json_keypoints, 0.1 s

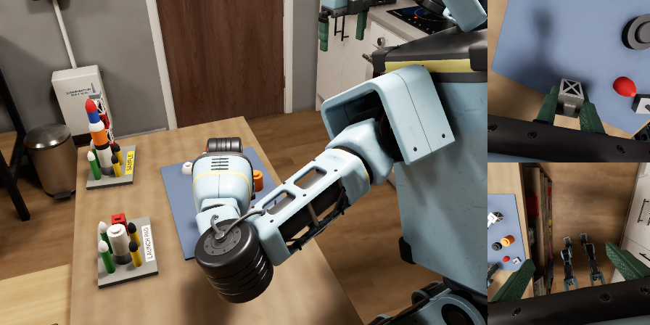R 432 2 344, 0 0 -100, 0 -100 0, 110. L 290 439 38, 0 1 -100, 3 -100 -1, 29. Base. Camera -395 772 768, 71 -39 -58, -52 -85 -6
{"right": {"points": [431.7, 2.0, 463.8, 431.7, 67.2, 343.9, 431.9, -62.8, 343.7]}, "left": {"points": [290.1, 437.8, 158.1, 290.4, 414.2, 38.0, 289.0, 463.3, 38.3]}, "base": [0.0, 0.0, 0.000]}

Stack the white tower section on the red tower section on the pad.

{"right": {"points": [431.5, 2.1, 463.5, 431.6, 67.3, 343.6, 431.7, -62.7, 343.4]}, "left": {"points": [293.2, 441.1, 175.1, 293.1, 432.0, 55.1, 292.5, 451.9, 55.2]}, "base": [0.0, 0.1, 0.000]}
